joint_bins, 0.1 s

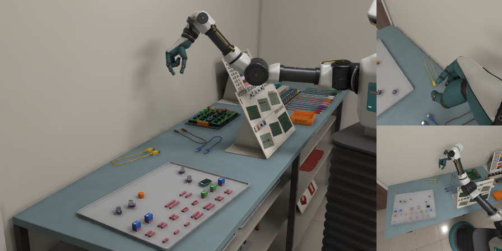R joints 88 52 53 27 -107 22, 484 -654 354, 19 38 -91, 67 -72 -16, 8, tips 15 30 124, 15 64 126, 6 43 74, -10 41 66, -21 40 59. Torso joints 280. Base. Camera 1677 691 722, -65 -69 -31, -73 68 0

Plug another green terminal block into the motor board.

128 128 128 128 128 128 22 128 128 128 128 128 128 128 128 128 128 128 128 128 128 128 128 130 130 129
